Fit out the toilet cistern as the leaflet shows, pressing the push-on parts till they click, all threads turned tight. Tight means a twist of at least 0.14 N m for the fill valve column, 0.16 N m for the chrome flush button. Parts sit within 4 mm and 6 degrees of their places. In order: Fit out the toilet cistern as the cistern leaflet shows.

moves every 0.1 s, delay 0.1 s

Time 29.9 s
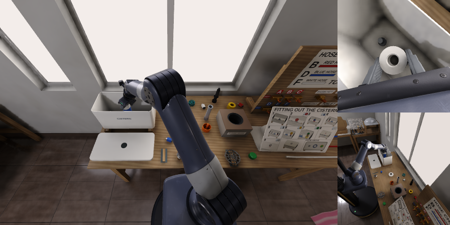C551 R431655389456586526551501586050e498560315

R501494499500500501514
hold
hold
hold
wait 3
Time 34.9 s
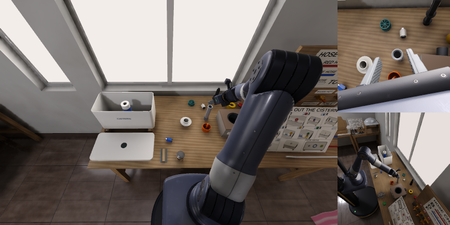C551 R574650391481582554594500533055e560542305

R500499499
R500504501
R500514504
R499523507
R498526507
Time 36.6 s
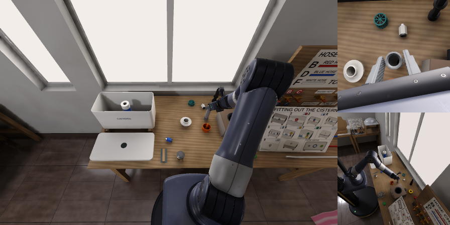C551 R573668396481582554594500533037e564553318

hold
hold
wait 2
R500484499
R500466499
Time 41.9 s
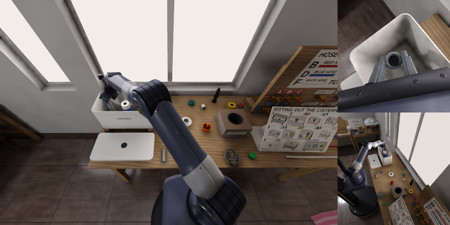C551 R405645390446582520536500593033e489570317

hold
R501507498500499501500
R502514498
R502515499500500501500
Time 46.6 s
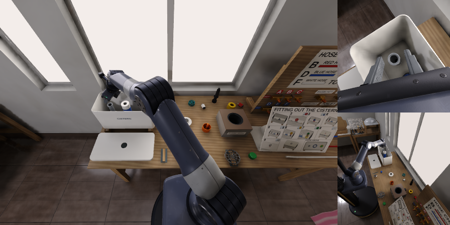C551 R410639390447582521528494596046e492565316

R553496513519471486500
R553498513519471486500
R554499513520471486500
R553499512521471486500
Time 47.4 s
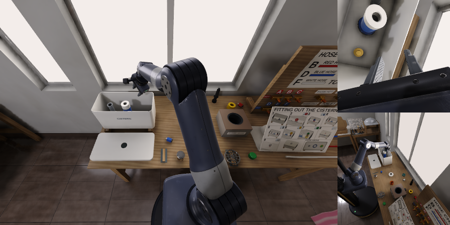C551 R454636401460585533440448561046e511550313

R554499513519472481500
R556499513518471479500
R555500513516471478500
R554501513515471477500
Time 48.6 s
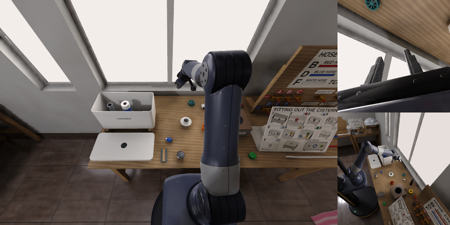C551 R525637419491585552435535432046e535546315

R555504511501471472500
R554504512500471472500
R555504512498471473500
R555504510495471474500
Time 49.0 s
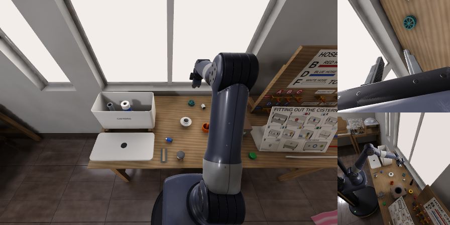C551 R548639424503585553488553416046e542550319

R554504510492471474500
R553504510491471475500
R553504510490470477500
R554505510489470478500
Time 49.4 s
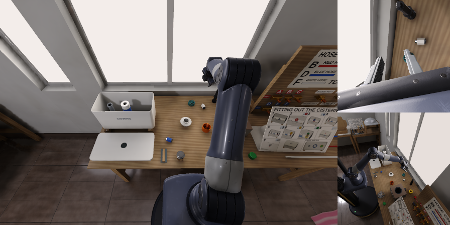C551 R572641429514587547544537418046e550557325

R552509510490471479500
R547514510491474482500
R532519509494482488500
R516522506497492494500
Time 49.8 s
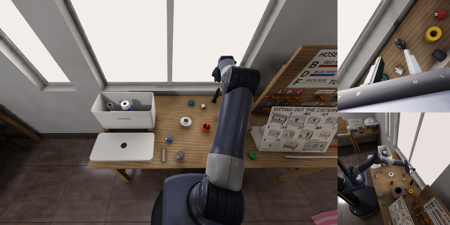C551 R594646434522588541582506443046e559568332

R506514503
R502504500501499499500
hold
hold
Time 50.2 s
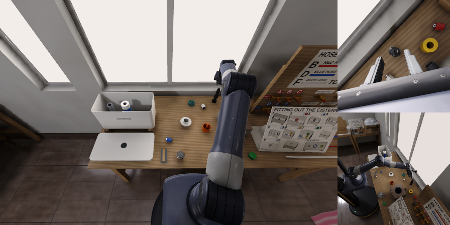C551 R599652435524588541586500449046e561574335

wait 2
R499498500
hold
R499499499
hold
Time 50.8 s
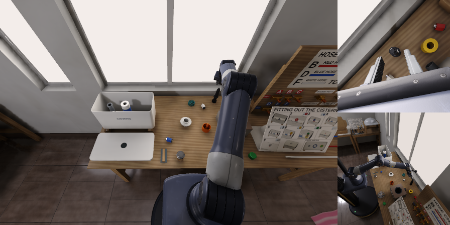C551 R598652436524588541586500449046e561574335

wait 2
R501509504
R502519508
R502525510
R502524509500500500500
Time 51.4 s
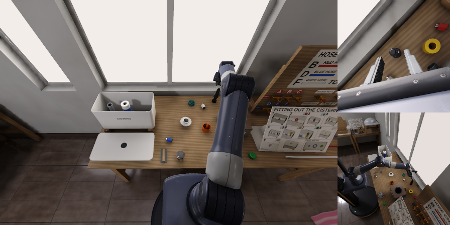C551 R599656438524588541586500449046e562578337

R502523506
R502520503
R502517502
R501515501
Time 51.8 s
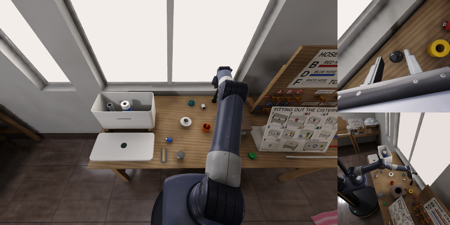C551 R600666441524588540586500449046e563587340

R501508501
hold
R500499499
R500499498500500500468
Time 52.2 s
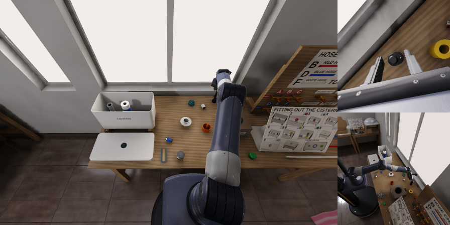C551 R600671442524588541586500449046e563590341

R500499499
hold
hold
hold
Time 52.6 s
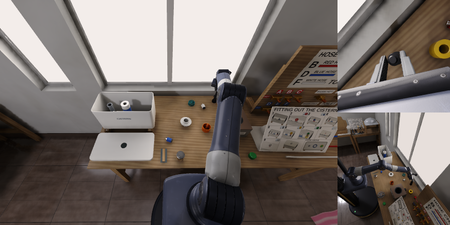C551 R600671441524588541586500449025e563590341

hold
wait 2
R500484499
R499467499
R498453498
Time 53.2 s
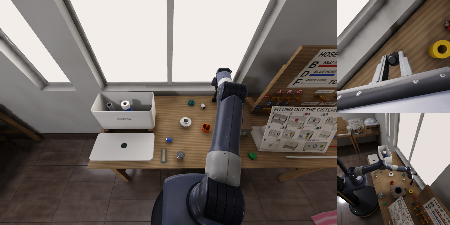C551 R600666441524588541586500449023e563589341

R495451497
R484453493499497501500
R471461488499494501500
R460468484499493500500
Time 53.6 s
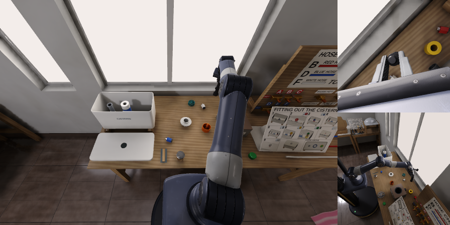C551 R595647439522589541588500452023e561578337

R454477482499492500500
R452481482499491500500
R452481481498491501500
R453481481498492501500
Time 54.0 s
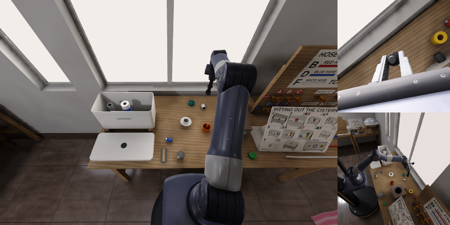C551 R575636432517589542593499463023e552562329

R452481481499491501500
R453482481500491501500
R453481481499491500500
R453481481499491500500
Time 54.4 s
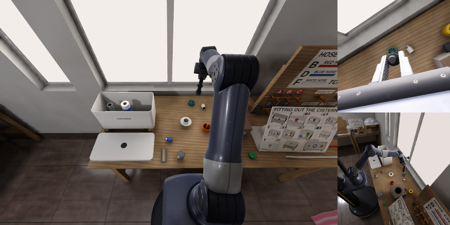C551 R554629424511590543597500476023e544551320

R453481481500492501500
R454481481500492501500
R452481481499491500500
R452481481500491500500
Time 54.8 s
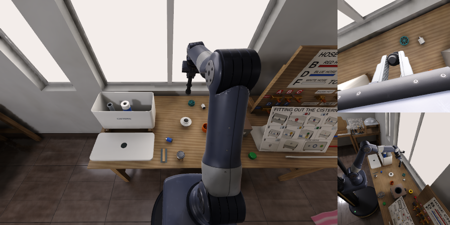C551 R533621417505590544599500488023e536544312

R453481481500491501500
R453481480500491501500
R453483481500491500500
R452484481501491500500
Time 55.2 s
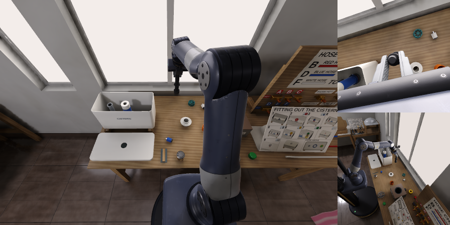C551 R512613409499590544600500502023e530539304

R452486481501491501500
R451488480501491501500
R451491480500491500500
R450493480501491500500
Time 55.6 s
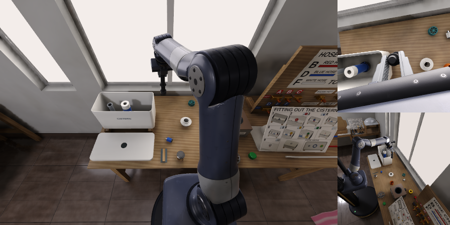C551 R490608401493589545599500516023e525537298

R450496480501492501500
R452502480501492501500
R454511481501492501500
R465527486501493501500
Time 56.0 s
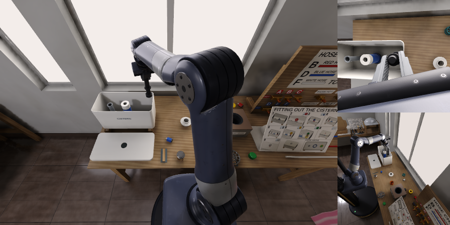C551 R469608393487589545596500528023e518537296

R478541491501496500500
R490549495500498500500
R497553497
R502552499
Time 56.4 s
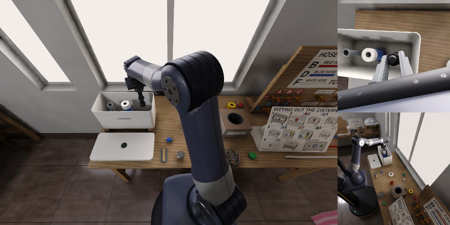C551 R460626389485588544594500533023e512540298

R502550499
R502543499
R502531499
R501515499
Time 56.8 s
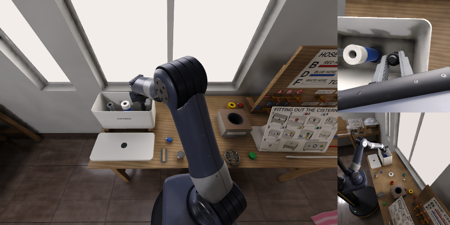C551 R460647389485588544594500533023e507546305

R501504499
hold
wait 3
R502499499
hold
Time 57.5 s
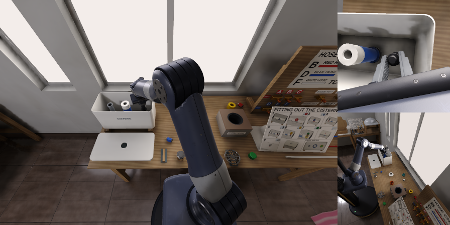C551 R460649389485588544594500533023e506548307

hold
hold
R503507500500500501500
R504514500
R503515499500500501500
